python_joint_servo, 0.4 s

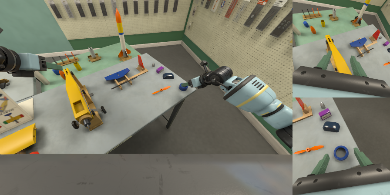R joints 76 49 -56 91 -121 54 9, 646 -278 68, 58 28 -77, 44 -90 1, 78. L joints 113 82 -76 123 -113 67 45, 523 399 274, 70 -1 -71, 0 -100 1, 59. Torso joints 424. Base. Head 0 53. Camera 179 0 524, 60 0 -80, 0 -100 0
right.servo_j([1.327, 0.847, -0.969, 1.585, -2.110, 0.943, 0.162])
right.gripper.move(0.078)
left.servo_j([1.976, 1.439, -1.326, 2.155, -1.979, 1.169, 0.788])
left.gripper.move(0.059)
torso.move(0.424)
base.move(0.000, 0.000, 0.000)
head.move(0.001, 0.924)

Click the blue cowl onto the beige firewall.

right.servo_j([1.301, 0.790, -0.984, 1.506, -2.139, 0.889, 0.140])
